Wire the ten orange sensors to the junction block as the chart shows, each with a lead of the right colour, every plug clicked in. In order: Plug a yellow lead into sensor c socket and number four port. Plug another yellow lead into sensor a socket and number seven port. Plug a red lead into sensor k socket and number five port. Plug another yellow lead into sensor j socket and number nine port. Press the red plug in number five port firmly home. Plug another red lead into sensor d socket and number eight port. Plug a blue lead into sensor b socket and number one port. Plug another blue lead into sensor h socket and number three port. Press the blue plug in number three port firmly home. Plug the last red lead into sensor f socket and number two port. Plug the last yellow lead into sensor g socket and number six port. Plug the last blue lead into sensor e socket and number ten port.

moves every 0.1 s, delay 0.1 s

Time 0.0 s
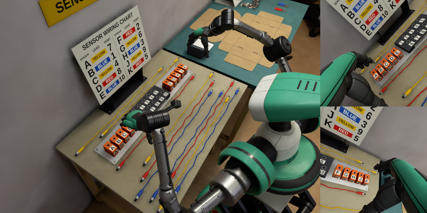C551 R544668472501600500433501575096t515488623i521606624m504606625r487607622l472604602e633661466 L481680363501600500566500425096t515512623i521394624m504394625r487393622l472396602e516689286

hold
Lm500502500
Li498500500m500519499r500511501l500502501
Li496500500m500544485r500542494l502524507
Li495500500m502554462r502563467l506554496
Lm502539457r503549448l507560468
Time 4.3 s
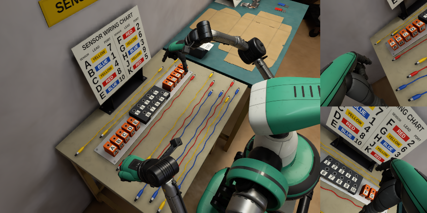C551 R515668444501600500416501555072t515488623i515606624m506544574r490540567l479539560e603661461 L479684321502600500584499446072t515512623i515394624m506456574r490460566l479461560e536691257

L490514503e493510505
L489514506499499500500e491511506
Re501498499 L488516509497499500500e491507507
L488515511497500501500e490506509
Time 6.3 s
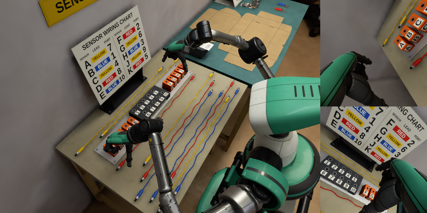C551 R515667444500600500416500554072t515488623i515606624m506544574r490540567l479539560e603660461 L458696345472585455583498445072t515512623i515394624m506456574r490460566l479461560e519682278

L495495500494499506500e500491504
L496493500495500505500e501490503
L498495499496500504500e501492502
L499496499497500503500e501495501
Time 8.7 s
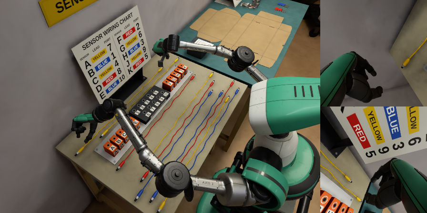C551 R502698497532582547417501555014t515526625i516567626m506544574r490540567l479539560e591672457 L417706370467578447584499446014t515474625i516434626m506456574r490460566l479461560e509679319

R502543530509500496500t500501500i500499500m501500500r500500499l500501500 L484536510t500497500i500502500m501500500r500501500l500500499
R506545523507500497500t500510498i500493498m500500499r500500499l500500499 L489536507t500493499i500506499m500500499r500500499
R508544517504499498500t501517495i502486495m500500497r500500497l500500497 L492533505t499503501i498494501m500500501r500500501l500500501
R506541512503499498500t500499500i500501500m500500501r500500501l500500501 L493529504i499496501e499510509
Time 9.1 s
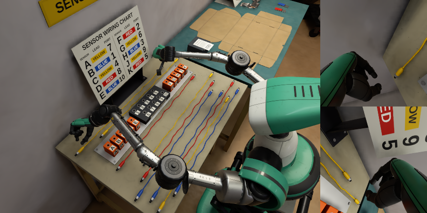C551 R504715507536575555416500555000t516537622i517554622m506544572r490540565l479539558e592680461 L412721373466578447584500446005t515468623i516440624m506456573r490460565l479461559e508686325

R503535510502500499500t499492503i498510503m500500502 L494524504
R501529509502500499500r500500502l500500502 L495520503
R499522510 L497516502
R498516511 L498512502
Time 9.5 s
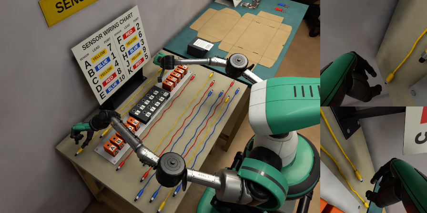C551 R505728512537573557416500555009t515529625i515564625m506544574r490540566l478539560e592686462 L410730375466578447584500446010t515471624i515436626m506456574r490460566l478461560e508689329

R498508507501500500500 L499506501
hold
R500500500
hold
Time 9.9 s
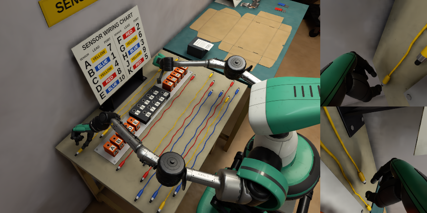C551 R504730514538573557416500555009t515529625i515564625m506544574r490540566l478539560e590687461 L410731375466578447584500446010t515471624i515436626m506456574r490460566l478461560e509690330

hold
L500500500
R499501500 L500503500
R497504501 L500508500
R492508499 L501511500
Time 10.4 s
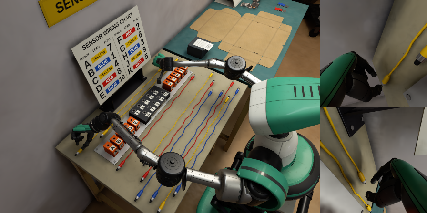C551 R504731514537573557416500555009t515529625i515564625m506544574r490540566l478539560e590688461 L410733375466578447584500446010t515471624i515436626m506456574r490460566l478461560e509690330

R485510497 L500513500
R483511495 L500513500
R489512496500500500500 L500512500
R496510498 L501508500
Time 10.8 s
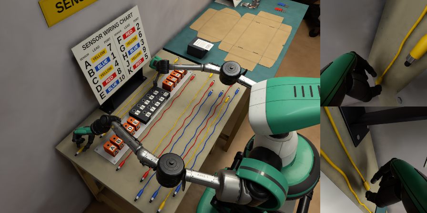C551 R498736512538573557417500555009t515529625i515564625m506544574r490540566l478539560e583692454 L409738375466578447584500446010t515471624i515436626m506456574r490460566l478461560e508693330

R500508500 L501505500
R500505500 L501503500
L500502500
hold
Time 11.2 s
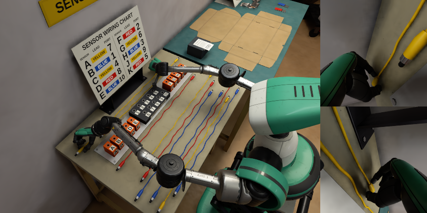C551 R498738512538573557417500555009t514529625i515564625m506544574r490540566l478539560e583693454 L410739375466578447584500446010t515471624i515436626m506456574r490460566l478461560e508694330

hold
Rt502499499 Li500499500
Ri500501500
Rt501506500i500496500 Lt501495500i501505500
Rt501504500
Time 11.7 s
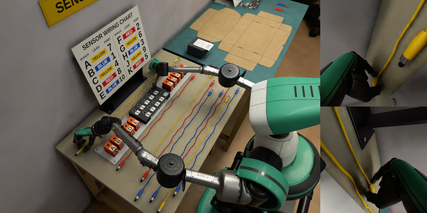C551 R498738512538573557417500555009t514530624i515564625m506544574r490540566l478539560e583693454 L410739375466578447584500446009t514471624i515436626m506456574r490460566l478461560e508694330

Rt501504500i501495500 Li501506500
Rt501504500i501494500 L500501500500500499500t500496500i501507499
Ri501494500 Li501507499
Rt500501500i501493499 Lt500499500i501504499
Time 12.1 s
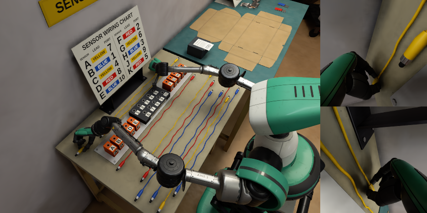C551 R498738512537573557417500555003t515534625i515560626m506544574r490540566l478539560e583693454 L410739375466578447584500446003t515466624i515440626m506456574r490460566l478461560e508694330

Rt501506498i502491497m500500499r500500499 Lt501493498i502509497m500500499r500500499l500500499
Rt502515495i503484494m500500497r500500497l501500497 Lt502485495i503517494m500500497r500500497l501500497
Rt503522492i504479491 Lt502479492i504522491
Rt502521492m500500497r500500497 Lt502480492m500500497r500500497l501499497
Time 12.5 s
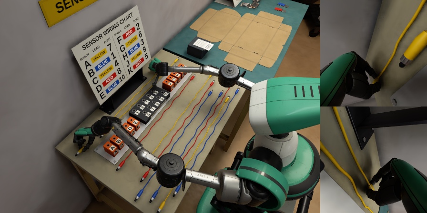C551 R498738512538573558417499555001t515535624i517558626m506544572r490540564l479539557e583693454 L410739375466578447584500446001t515465624i516442626m506456572r490460564l479461557e508694330

Rt502521492i503478490m500500497r500500497l501500498 Li503522491m500500497r500500497
Rm500500497l501500498 L500503500m500500497r500500497l500500498
Rt504519493m500500497r500500497l500500498 Lt504482493m500500497r500500497l500500498
Rt505520492m500500497l500500498 Lt507482493i497521490m500500497r500500497l500500498
